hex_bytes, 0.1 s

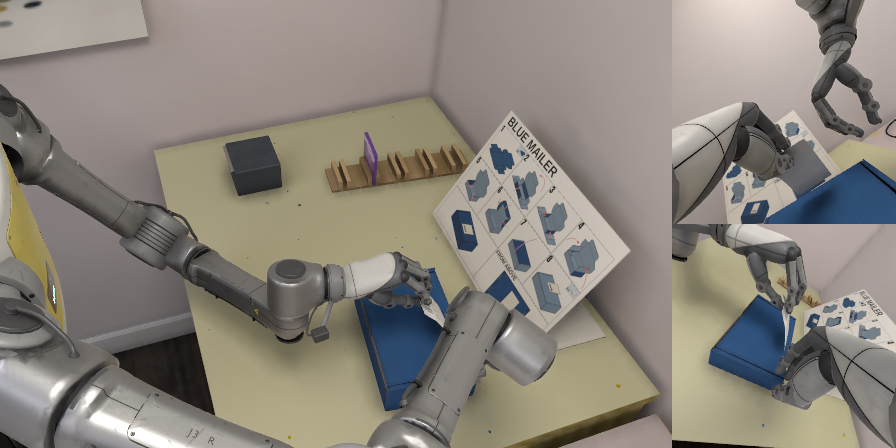R 222 931 592, 0 100 -4, -6 4 100, 16, tips 16 34 134, 25 67 136, 6 66 136, -11 67 132. L 153 896 715, 73 67 13, -66 74 -11, 0, tips 17 -43 133, 24 -55 135, 6 -55 134, -11 -51 130. Base. Camera 1074, 0 71 71, 100 -1 0

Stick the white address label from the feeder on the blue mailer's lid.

800800800800800800D848008008008008008008008008008008008007FC84082980E828824FFF800800800800800800800800800800800800800800800
